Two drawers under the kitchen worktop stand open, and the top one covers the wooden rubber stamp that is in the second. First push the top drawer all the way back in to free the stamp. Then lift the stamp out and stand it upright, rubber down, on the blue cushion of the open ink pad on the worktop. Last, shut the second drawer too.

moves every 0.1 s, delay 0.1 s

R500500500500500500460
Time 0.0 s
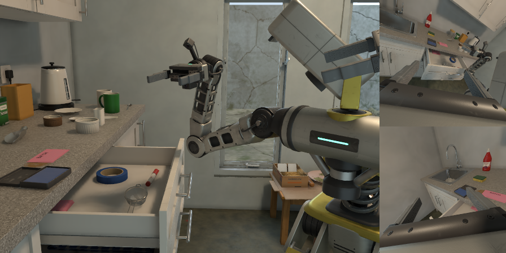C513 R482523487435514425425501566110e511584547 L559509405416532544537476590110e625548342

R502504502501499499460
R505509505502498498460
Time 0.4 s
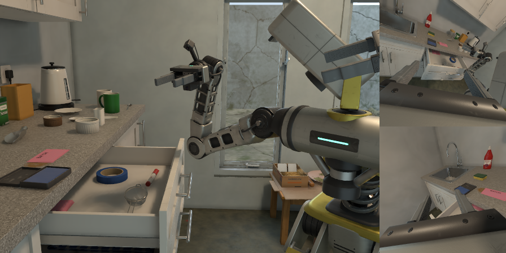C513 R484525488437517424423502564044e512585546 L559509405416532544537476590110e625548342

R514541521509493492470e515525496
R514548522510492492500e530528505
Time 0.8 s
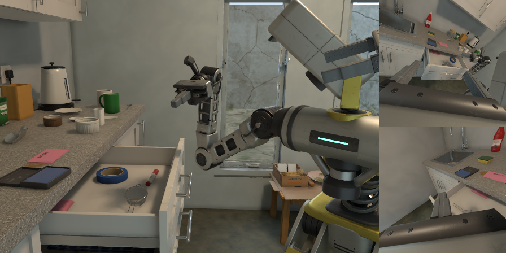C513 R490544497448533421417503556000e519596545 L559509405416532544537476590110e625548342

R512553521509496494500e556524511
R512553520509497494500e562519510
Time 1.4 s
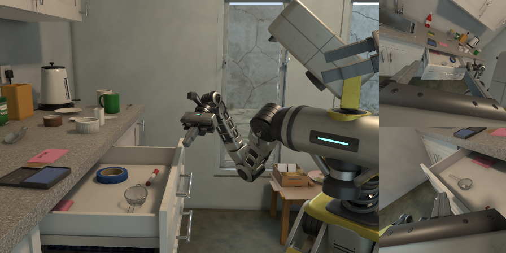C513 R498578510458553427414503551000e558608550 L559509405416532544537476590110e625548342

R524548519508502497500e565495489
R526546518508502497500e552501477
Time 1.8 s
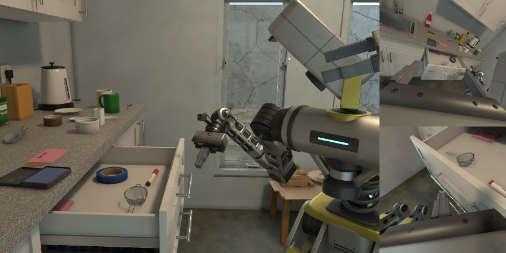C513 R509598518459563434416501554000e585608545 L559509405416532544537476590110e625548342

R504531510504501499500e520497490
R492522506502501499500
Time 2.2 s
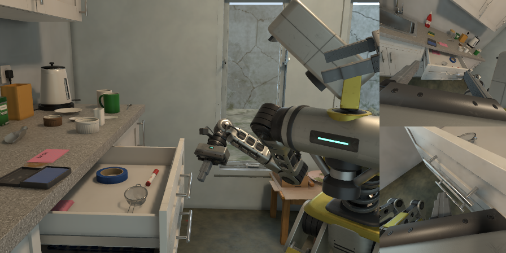C513 R509610521459566437416500555000e594607539 L559509405416532544537476590110e626548342

R475501501501504500500
R470500501501507500500
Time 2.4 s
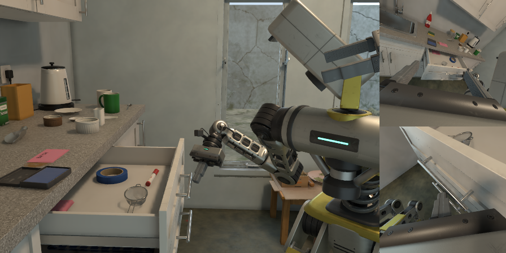C513 R505611522459567438417501556000e590608541 L559509405416532544537476590110e626548342

R463500501501511500500
R461500501501514499500
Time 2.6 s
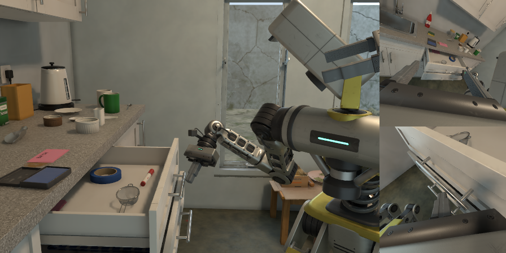C513 R498611522456568441420500561000e586608543 L559509405416532544537476590110e626548342

R460500501501517499500
R460500501502518498500
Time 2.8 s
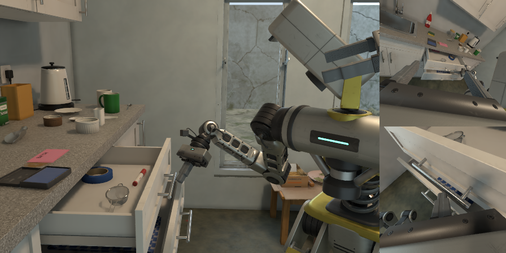C513 R490611522450569447428500569000e581609545 L559509405416532543537476590110e626548342

R460500502502519498500
R460499502501519499500
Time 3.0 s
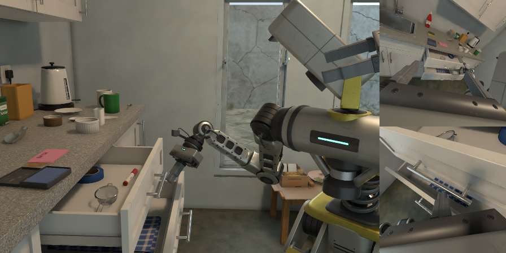C513 R481611522445570455438500578000e575610546 L559509405416532543537476590110e626548342

R461499502501519499500
R462499502501520498500e466503500
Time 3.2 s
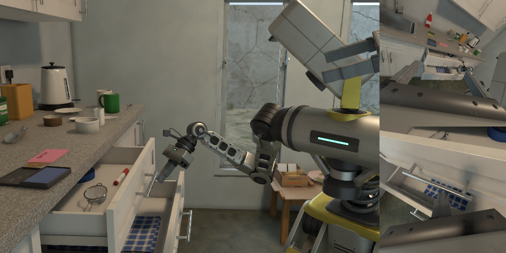C513 R473611523440571464449501586000e569610547 L559509405416532543537476590110e626548342

R463500503501520498500e464502498
R463500503501519498500
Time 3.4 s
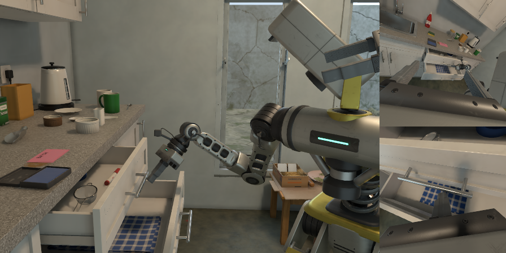C513 R465611523436573474462501593000e561610548 L559509405416532543537476590110e626548342

R464500503501519498500
R465500502501519498500
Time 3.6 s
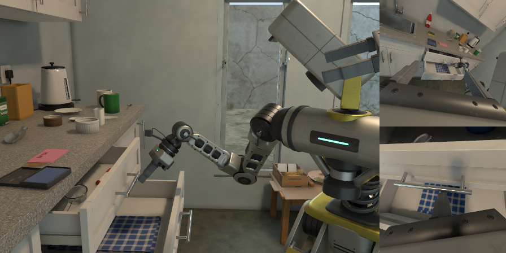C513 R457611523435574483475501597000e553610547 L559509405416532543537476590110e625548342

R466500502501519498500
R466500502500518499500
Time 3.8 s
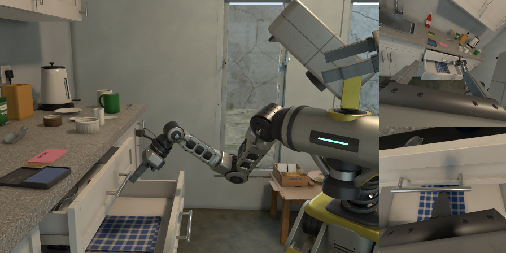C513 R450610524434575493489500599000e545609547 L559509405416532543537476590110e625548342

R468500502500515499500
R471500501500513499500
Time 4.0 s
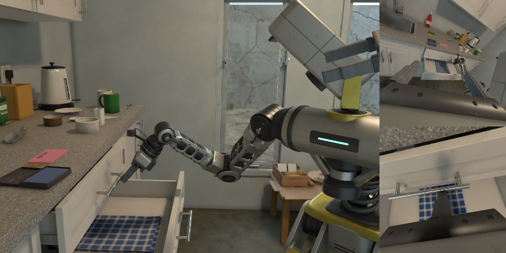C513 R443611524435576501502500600000e537608546 L559509405416532543537476590110e625548342

R476499501500509499500
R480499501500506500500
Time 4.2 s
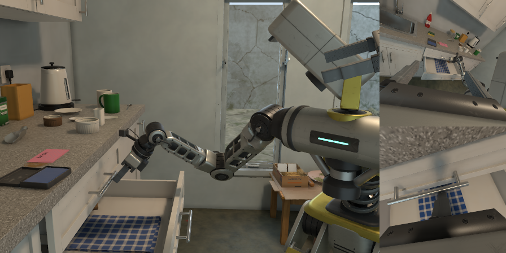C513 R437610524436576507511500599000e531605545 L559509405416532543537476590110e625548342

R484499501
R488500501
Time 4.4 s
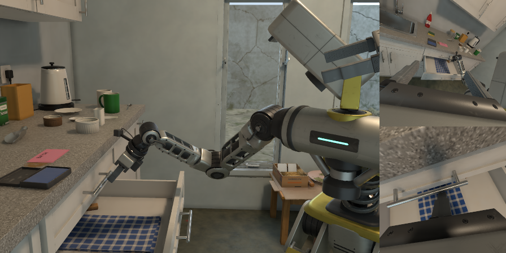C513 R433610524436577510515500599000e527604544 L559509405416532543537476590110e625548342

R492501500e495492505
R495500500e497490508
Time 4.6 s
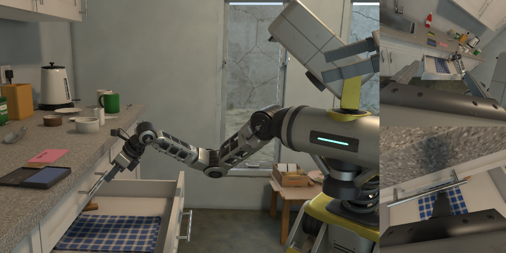C513 R431610525436576509515500599000e525603543 L559509405416532543537476590110e625548342

R497500500e498492506
hold
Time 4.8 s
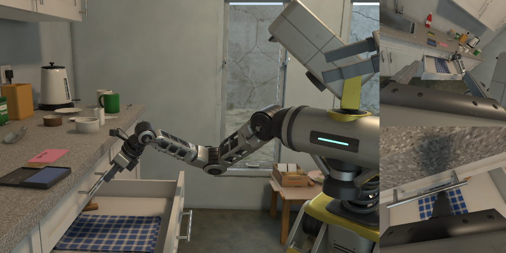C513 R430610525437577509514500599000e524600545 L559509405416532544537476590110e625548342

hold
hold
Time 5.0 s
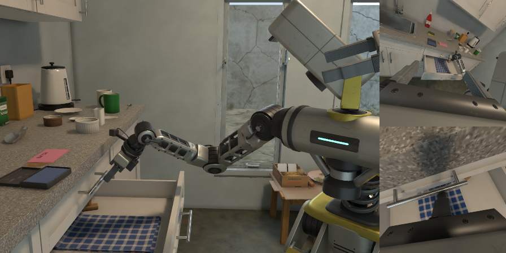C513 R430610525437577509515500599000e524600546 L559509405416532544537476590110e625548342

hold
R501501500500500501540
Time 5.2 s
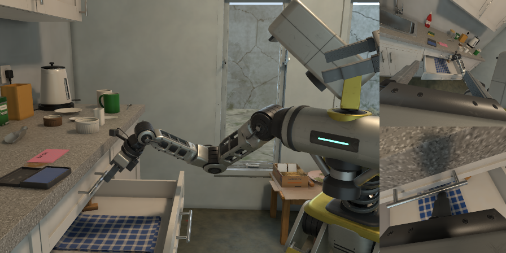C513 R430610525437577509515500599000e524600546 L559509405416532544537476590110e625548342

R506503502500500501540
R510510503500498503540
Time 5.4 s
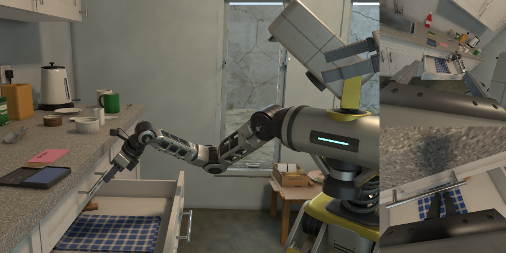C513 R431610525436577509515500599028e524600546 L559509405416532544537476590110e625548342

R511516509501497506514
R507524516501495510500
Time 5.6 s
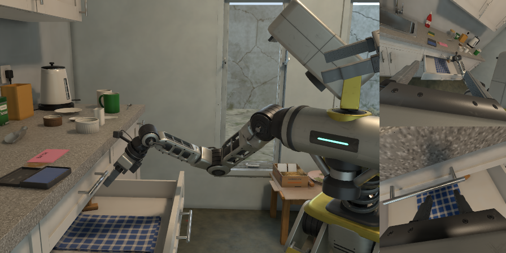C513 R433613526434575509513500599054e528602546 L559509405416532544537476590110e625548342

R500529522502494513500
R493530528502493514500
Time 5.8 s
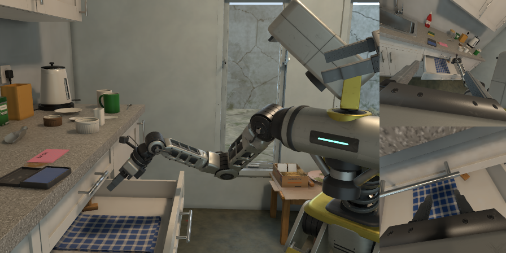C513 R434618530428569507509500600054e535606547 L559509405416532544537476590110e625548342

R489528531502492514500
R486525533501491514500
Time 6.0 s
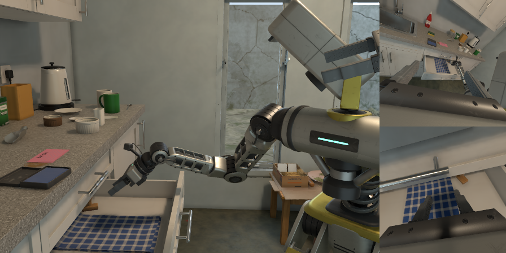C513 R432625536421561504504499600054e543609547 L559509405416532544537476590110e625548342

R484522534500490513500
R484516533500491512500
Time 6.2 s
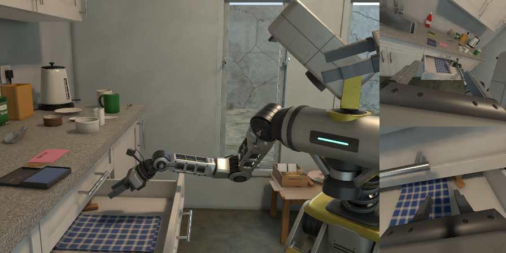C513 R429630543415553499497498600054e547609548 L559509405416532544537476590110e625548342

R486511528500493510500
R490507519500495507500e489470522
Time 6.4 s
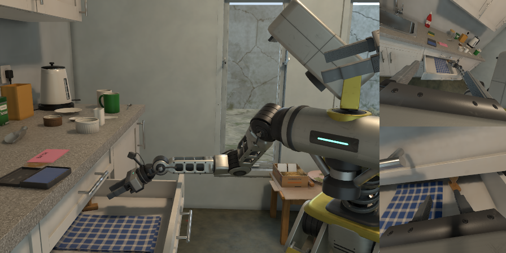C513 R426634550412546493491498600054e547604553 L559509405416532544537476590110e625548342

R494503513
R497501507500499501500
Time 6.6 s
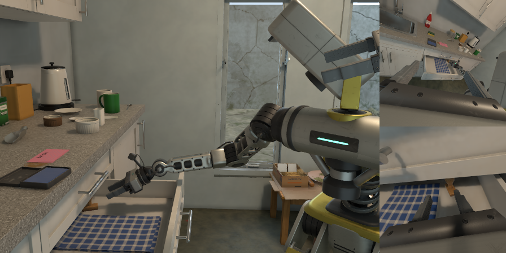C513 R424635554410543491488497599054e545598557 L559509405416532544537476590110e625548342

hold
hold
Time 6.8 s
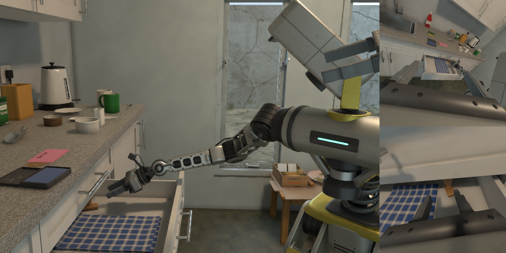C513 R424635555410542490488497599054e543595559 L559509405416532544537476590110e625548342

hold
R497500500500501500500
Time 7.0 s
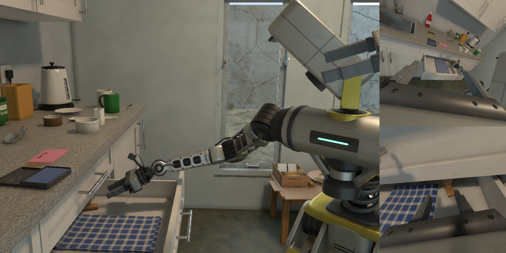C513 R424635555410542490488497599054e543594559 L559509405416532544537476590110e625548342

R493500501501503499500
R488502503502505497500
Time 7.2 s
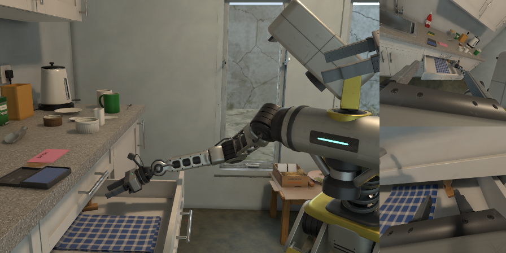C513 R423635555410542491489497599054e543595559 L559509405416532544537476590110e625548342

R484503504503506497500
R481505505504506499500
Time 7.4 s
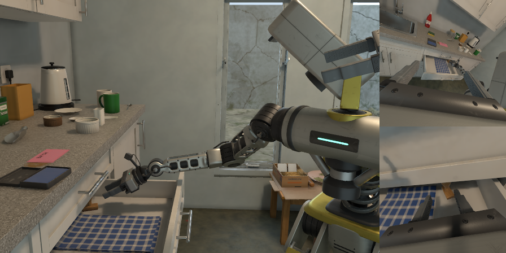C513 R420635556411545495493495600054e541598556 L559509405416532544537476590110e625548342

R480506504503505501500
R479506503501504506500
